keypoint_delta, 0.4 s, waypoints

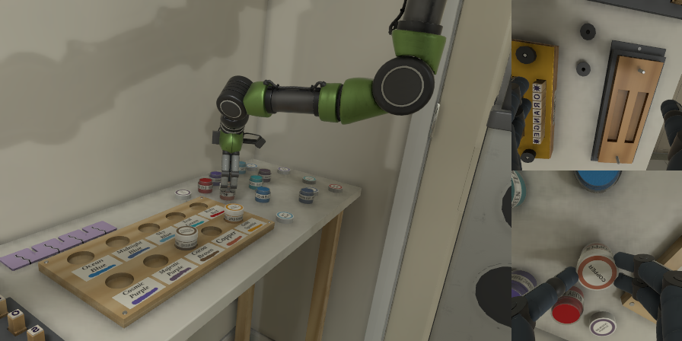R -44 337 910, -1 100 -2, 13 -2 -99, 33, tips 0 -26 144, 12 25 146, -12 23 146. L -459 260 158, 10 99 3, 86 -7 -50, 126, tips 0 75 145, 12 -74 147, -12 -74 147. Base. Camera 378, 3 31 95, 100 -8 0

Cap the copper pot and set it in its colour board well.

R500514500504500484499500517t500540479i500466485m500467485 L500500500 B500500500
